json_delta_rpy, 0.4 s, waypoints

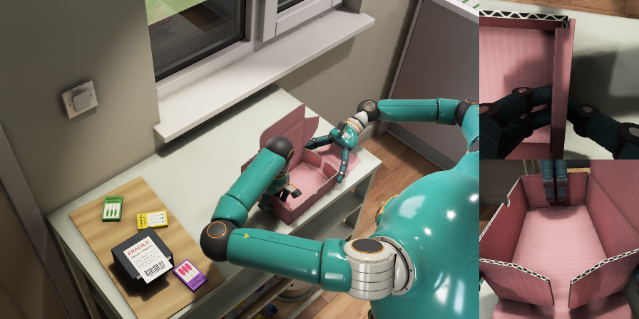R 463 -92 47, -4 93 -37, 100 4 0, 126, tips 0 -79 144, 12 79 144, -12 76 146. L 450 118 31, -1 2 -100, -6 100 2, 3, tips 0 9 141, 12 -11 144, -12 -12 144. Base. Camera -142 800 1242, 49 -45 -75, -66 -75 2

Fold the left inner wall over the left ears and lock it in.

{"right": {"position": {"x": -0.6, "y": 2.4, "z": -0.1}, "rotation": {"roll": 0.1, "pitch": 0.0, "yaw": 0.1}, "grip": 0.99, "thumb": {"thumb_x": 0.0, "thumb_y": 3.7, "thumb_z": 1.7}, "index": {"index_x": 0.0, "index_y": -3.6, "index_z": 1.6}, "middle": {"middle_x": 0.0, "middle_y": -2.4, "middle_z": 0.9}}, "left": {"position": {"x": 0.3, "y": 1.4, "z": -0.1}, "rotation": {"roll": -9.4, "pitch": -0.6, "yaw": -0.4}, "grip": 0.00, "thumb": {"thumb_x": 0.0, "thumb_y": -22.7, "thumb_z": -12.9}, "index": {"index_x": 0.0, "index_y": 17.8, "index_z": -7.7}, "middle": {"middle_x": 0.0, "middle_y": 17.8, "middle_z": -7.8}}, "base": {"forward": 0.0, "left": 0.1, "turn_left": 0.0}}
